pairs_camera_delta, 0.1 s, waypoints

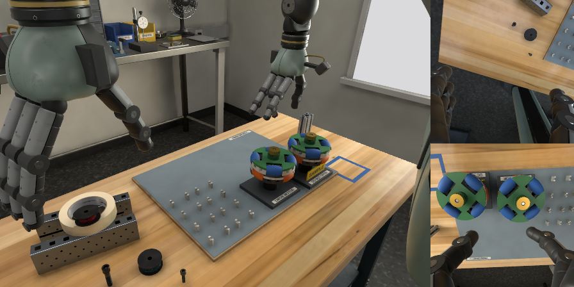R 177 -92 728, -1 87 49, -74 32 -59, 65, tips 0 -42 145, 23 102 129, 0 41 147, -23 101 131. L -135 25 314, 0 87 49, 58 -39 71, 126, tips 0 76 145, 23 -74 147, 0 -74 147, -23 -74 147. Base. Camera 513, 0 -87 -49

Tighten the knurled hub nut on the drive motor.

done
